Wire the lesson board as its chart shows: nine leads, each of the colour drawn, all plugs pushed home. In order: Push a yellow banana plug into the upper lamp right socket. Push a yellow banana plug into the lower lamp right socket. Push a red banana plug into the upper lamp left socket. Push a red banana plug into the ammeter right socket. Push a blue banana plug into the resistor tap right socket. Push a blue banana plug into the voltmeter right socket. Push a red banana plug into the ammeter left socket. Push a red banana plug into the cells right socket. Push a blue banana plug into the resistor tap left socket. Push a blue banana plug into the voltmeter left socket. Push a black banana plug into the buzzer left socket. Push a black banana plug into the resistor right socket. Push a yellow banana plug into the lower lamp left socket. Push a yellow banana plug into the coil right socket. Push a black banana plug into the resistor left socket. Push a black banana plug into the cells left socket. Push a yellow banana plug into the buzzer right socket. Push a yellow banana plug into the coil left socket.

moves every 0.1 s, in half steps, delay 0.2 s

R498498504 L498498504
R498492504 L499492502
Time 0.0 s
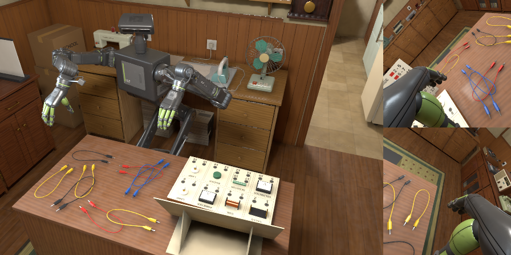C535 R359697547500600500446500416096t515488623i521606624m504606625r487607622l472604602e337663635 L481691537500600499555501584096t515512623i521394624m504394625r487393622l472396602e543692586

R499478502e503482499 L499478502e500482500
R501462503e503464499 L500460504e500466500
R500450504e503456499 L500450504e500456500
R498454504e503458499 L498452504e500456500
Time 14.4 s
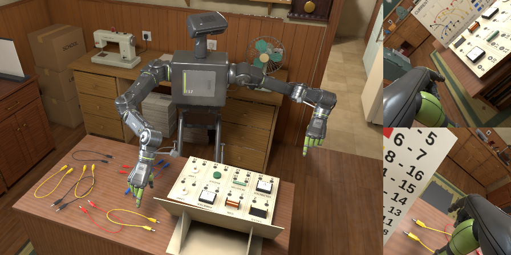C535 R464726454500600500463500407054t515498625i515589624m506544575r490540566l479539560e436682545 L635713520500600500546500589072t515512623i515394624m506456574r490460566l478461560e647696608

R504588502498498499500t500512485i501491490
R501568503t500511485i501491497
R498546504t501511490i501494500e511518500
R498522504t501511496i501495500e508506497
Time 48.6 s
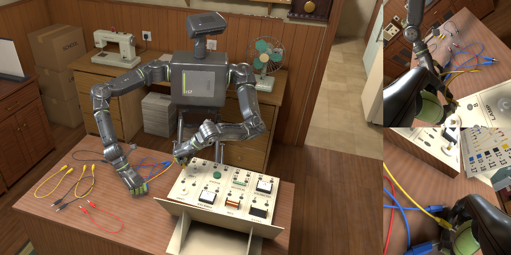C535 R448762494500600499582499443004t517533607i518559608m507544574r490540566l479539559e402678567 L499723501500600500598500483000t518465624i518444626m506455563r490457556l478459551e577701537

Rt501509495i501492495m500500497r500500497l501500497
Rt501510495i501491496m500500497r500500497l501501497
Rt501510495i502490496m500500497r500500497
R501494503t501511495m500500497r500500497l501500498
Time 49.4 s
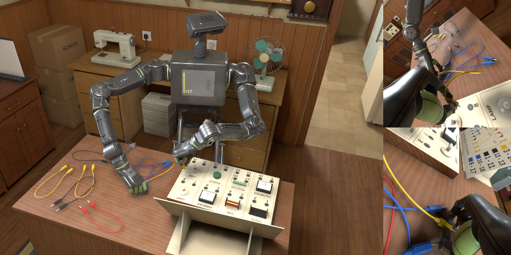C535 R448758494500600499582499443001t518534606i520557607m507544567r490540560l479540554e401676568 L499724501500600500598500482001t519466624i516445626m506455563r490457556l478459551e577701538

R504458502 Lt501479492
hold
R502496501m500501498r500501499l500501499 L502498501
R502496501
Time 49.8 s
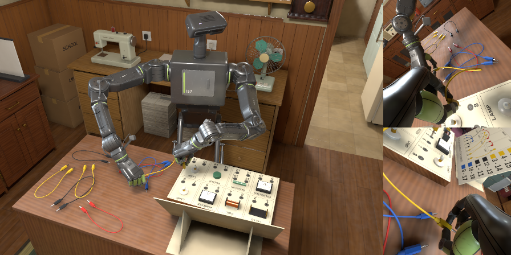C535 R448750494500600500582500443001t518534606i519556607m507544564r490541557l478541552e400672570 L499724501500600500598500483001t520466624i517445626m506455563r490457556l478459551e577701538

R503494503 Lt500479492
R507472514507504499500r499501499l500500499 L501498503502508501500
R510444528516508498500 L501502503502516501500
R516420544525512498500e495446511 L501514503503518499500
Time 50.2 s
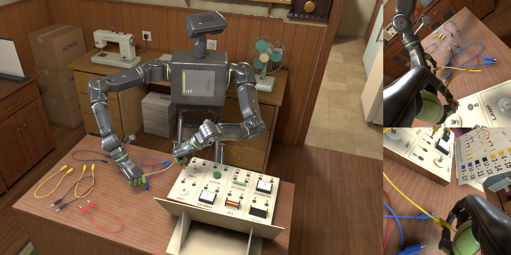C535 R449747495501600502581500442001t518534606i519556607m507545563r490542556l478542551e399670570 L499724501500600500598500480001t519466624i517444626m506455563r490457556l478459551e576701537

R522412560535518495500 L501526503503518499500
R528434580547524492500 L501536503502514501500
R532470597556528487500 L501542503502510501500
R529492598556528483500 L503544503
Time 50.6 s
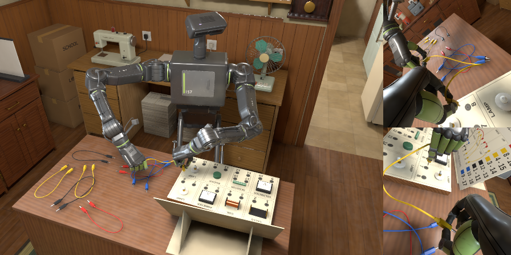C535 R453731509506596527573514433001t518534606i519556607m507545563r490542556l478542551e397660575 L498729501501600502595500468001t519466624i517444626m506455563r490457556l478459551e573702537

R528498591551526483500 L502540501
R523496573541520487500 L502534501
R517492551529514489500 L503528503
R510494526514508493500 L504514502498500499500t500479492i503523489
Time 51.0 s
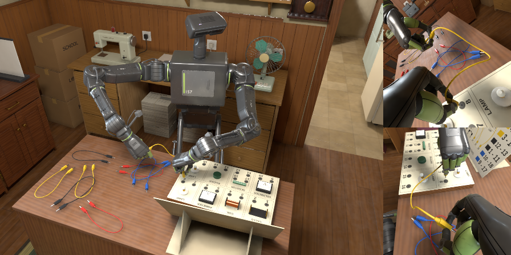C535 R459730529524579556563532429001t518534606i519556607m507545563r490542556l478542551e394661580 L498739501501600503594500466001t518466624i517444626m506455563r490457556l478459551e572706539

R504498511
hold
R502498501 L501498503
hold
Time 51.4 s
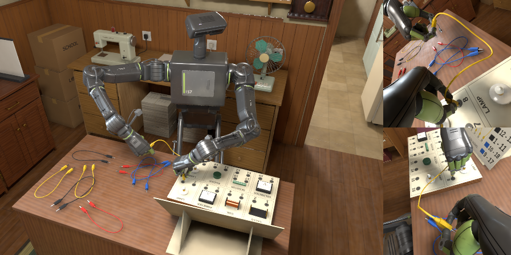C535 R460729533529575560561534429001t518534606i519556607m507545563r490542556l478542551e393662581 L499741501501600502594500466001t517466624i517445626m506455563r490457556l478459551e572706539

L501492503499500502500
L503484503500500504500
L502486505499500506500
L503494508499500508500
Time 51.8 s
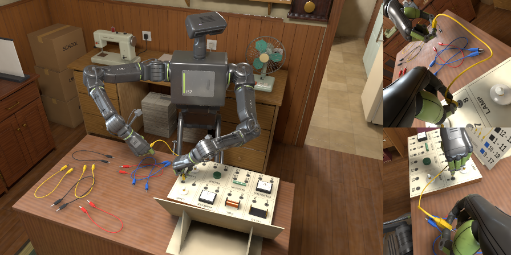C535 R460729533529575560561534429001t518534606i519556607m507545563r490542556l478542551e393662581 L498739502500600502594501466001t516466624i517445626m506455563r490457556l478459551e573706539

L504498506499500506500
hold
hold
L499498502504500500500
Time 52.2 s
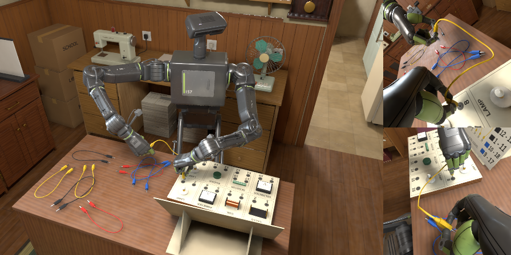C535 R460729533529575560561534429001t518534606i519556607m507545563r490542556l478542551e393662581 L498739502496600502594505466001t516466624i517445626m506455563r490457556l478459551e574708540

L499500502507500499500
L502500501
L504500502
L502502501
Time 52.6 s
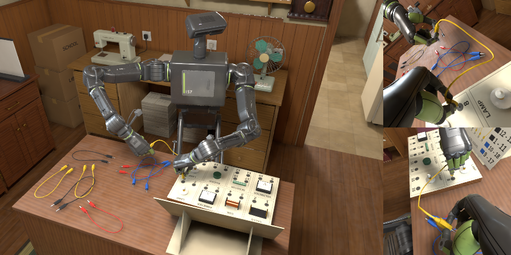C535 R460729533529575560561534429001t518534606i519556607m507545563r490542556l478542551e393662581 L498739502496600505594505466001t516466624i517445626m506455563r490457556l478459551e573707540

L500506500
L497506501
L497504501
L499506502
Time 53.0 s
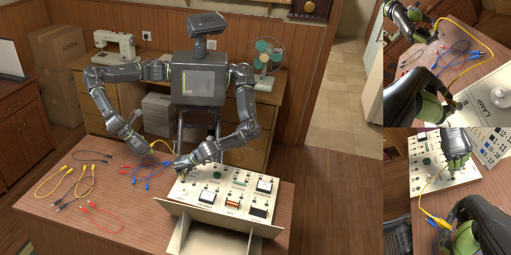C535 R460729533529575560561534429001t518534606i519556607m507545563r490542556l478542551e393662581 L498741502496600505594505466001t516466624i517445626m506455563r490457556l478459551e572708540

L503508503
Lt504479492i503522490
hold
hold
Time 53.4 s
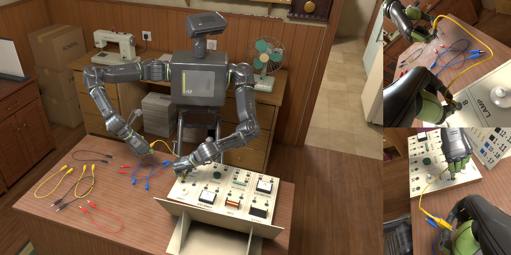C535 R460729533529575560561534429001t518534606i519556607m507545563r490542556l478542551e393662581 L498742502496600505594505466001t516466624i517445626m506455563r490457556l478459551e572708540

L502508501t504478491i503523489
L502514501
L504518502
L504518502
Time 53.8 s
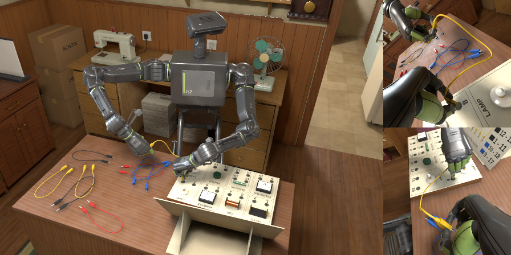C535 R460729533529575560561534429001t518534606i519556607m507545563r490542556l478542551e393662581 L498743502496600505594505466001t516466624i517445626m506455563r490457556l478459551e572709541

L504518502
L504522502
L506526502
L506526502
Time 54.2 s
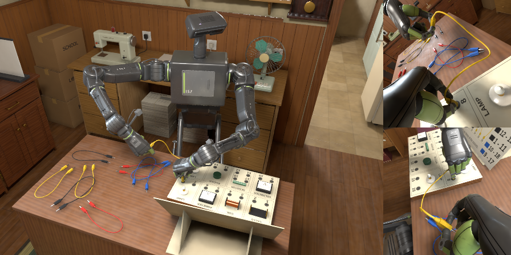C535 R460729533529575560561534429001t518534606i519556607m507545563r490542556l478542551e393662581 L498745502496600505594505466001t517466624i517445626m506455563r490457556l478459551e572709541

L506522502
Lt501478492i503524489
hold
hold
L504512502
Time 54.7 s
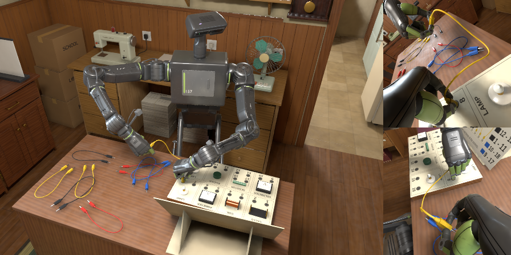C535 R460729533529575560561534429001t518534606i519556607m507545563r490542556l478542551e393662581 L498746502496600505594506466001t516465624i517445626m506455563r490457556l478459551e572710541

L502502501t501483494i502518492
L502500501t501494499i501506498
L502498501t500501500i501499500
L502498501t501503500i501497500
Lt500504500i500495500
